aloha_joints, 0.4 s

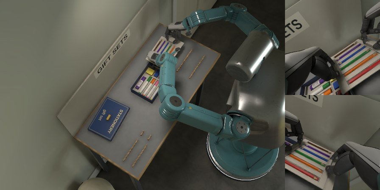R joints 69 45 -41 117 49 -85 68, 587 -182 94, 7 37 -93, 98 -17 0, 11, tips 15 29 124, 16 66 125, 7 44 63. L joints 126 13 -113 91 74 -49 83, 611 -32 92, -3 -21 -98, -99 17 0, 11, tips 16 -29 124, 16 -66 125, 6 -44 64. Torso joints 163. Base. Camera 194 831 1799, 22 -35 -91, -91 -40 -7
[2.201, 0.232, -1.976, 1.588, 1.299, -0.855, 1.456, 0.12, 0.016, -0.029, 0.124, 0.016, -0.066, 0.125, 0.006, -0.044, 0.064, 1.196, 0.785, -0.709, 2.042, 0.847, -1.482, 1.194, 0.12, 0.015, 0.029, 0.124, 0.016, 0.066, 0.125, 0.007, 0.044, 0.063, 0.163, 0.000, 0.000, 0.000]

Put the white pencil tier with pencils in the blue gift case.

[2.237, 0.495, -1.996, 1.713, 1.344, -0.823, 1.284, 0.00, 0.016, -0.042, 0.121, 0.018, -0.051, 0.121, 0.006, -0.045, 0.063, 1.316, 0.517, -0.831, 1.960, 0.718, -1.609, 1.305, 0.00, 0.016, 0.046, 0.120, 0.017, 0.051, 0.121, 0.007, 0.044, 0.063, 0.165, 0.000, 0.000, 0.000]
